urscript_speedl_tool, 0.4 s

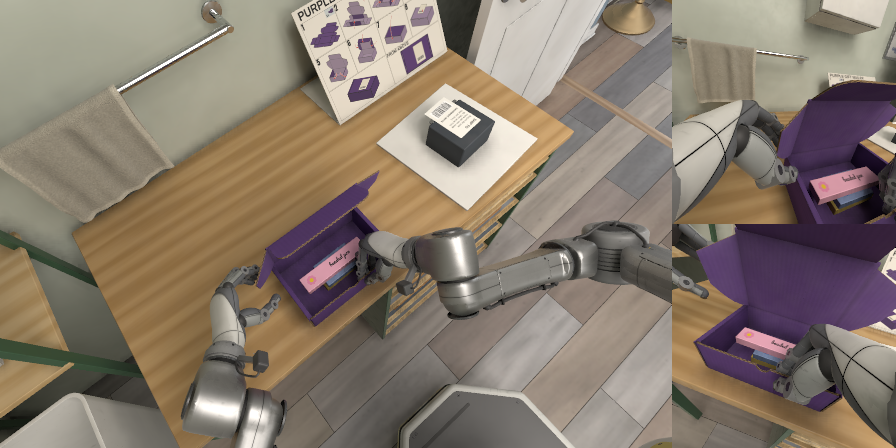R -6 768 258, -31 92 -24, -62 0 79, 0, tips 17 39 133, 25 52 135, 8 53 134, -12 53 131. L -196 688 213, 43 69 58, 60 26 -76, 41, tips 14 -23 134, 25 -82 136, 7 -79 135, -11 -80 132. Base. Camera 1627, -8 89 44, 100 9 0

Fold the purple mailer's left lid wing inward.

speedl(in_tool([0.001, 0.000, 0.000, 0.00, 0.00, 0.00]), a=5) # right
rq_move(255) # right
set_thumb([0.000, 0.000, 0.000]) # right
set_index([0.000, 0.000, 0.000]) # right
set_middle([0.000, 0.000, 0.000]) # right
set_ring([0.000, 0.000, 0.000]) # right
speedl(in_tool([0.065, 0.019, 0.067, 0.36, -0.34, -0.07]), a=5) # left
rq_move(160) # left
set_thumb([0.000, 0.000, 0.000]) # left
set_index([0.001, 0.003, 0.000]) # left
set_middle([0.000, 0.000, 0.000]) # left
set_ring([0.000, 0.000, 0.000]) # left
set_base([0.000, 0.000, 0.000])
